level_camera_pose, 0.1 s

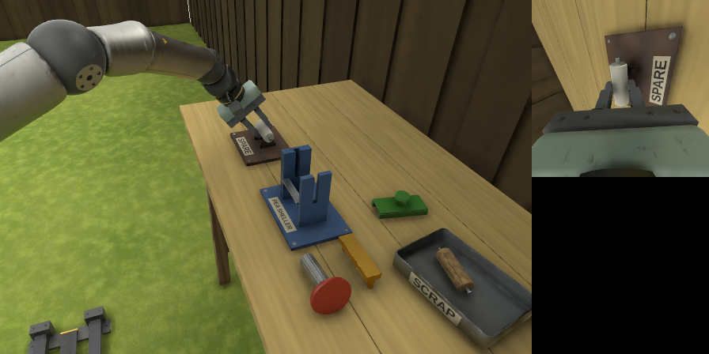R -12 493 872, 54 82 18, -78 57 -26, 27. Base. Camera 544, 0 60 80, 100 1 0
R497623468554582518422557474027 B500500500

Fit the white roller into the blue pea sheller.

R498615465550585517420553473001
